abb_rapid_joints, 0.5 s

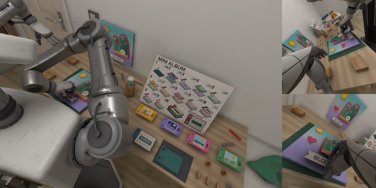R joints 112 0 -94 100 -99 93 -29, 370 147 892, 0 0 -100, 88 -48 0, 10, tips 17 32 123, 18 70 124, 7 48 70, -11 46 62. L joints 53 68 -28 87 115 -95 -62, 616 396 1005, 0 0 -100, 6 100 0, 104, tips 7 23 126, 25 -125 126, 6 -126 127, -11 -126 123. Torso joints 675. Base. Camera -44 -307 1562, 64 7 -76, 23 -97 10
T_ROB_R: MoveAbsJ [111.7,-0.4,-93.9,100.2,-98.9,93.0,-28.9], vmax, fine, tool0;
T_ROB_R: g_MoveTo 10.2;
T_ROB_R: Set_thumb [16.6,32.4,122.6];
T_ROB_R: Set_index [17.9,69.6,123.8];
T_ROB_R: Set_middle [7.1,47.9,69.5];
T_ROB_R: Set_ring [-10.9,45.7,61.6];
T_ROB_L: MoveAbsJ [52.9,68.4,-28.3,86.7,115.0,-95.4,-61.6], vmax, fine, tool0;
T_ROB_L: g_MoveTo 103.7;
T_ROB_L: Set_thumb [7.2,23.2,126.3];
T_ROB_L: Set_index [24.8,-125.2,126.4];
T_ROB_L: Set_middle [6.5,-125.8,127.3];
T_ROB_L: Set_ring [-11.2,-126.2,123.0];
Set_torso [674.5];
Set_base [0.0,0.0,0.0];

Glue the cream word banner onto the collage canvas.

T_ROB_R: MoveAbsJ [110.2,-1.6,-95.7,99.6,-100.3,92.1,-28.1], vmax, fine, tool0;
T_ROB_R: g_MoveTo 0.0;
T_ROB_R: Set_thumb [16.7,37.6,120.8];
T_ROB_R: Set_index [18.8,64.1,121.8];
T_ROB_R: Set_ring [-10.9,45.7,61.5];
T_ROB_L: Set_thumb [7.0,23.9,125.9];
T_ROB_L: Set_middle [6.4,-126.2,127.1];
Set_base [0.1,0.0,0.0];
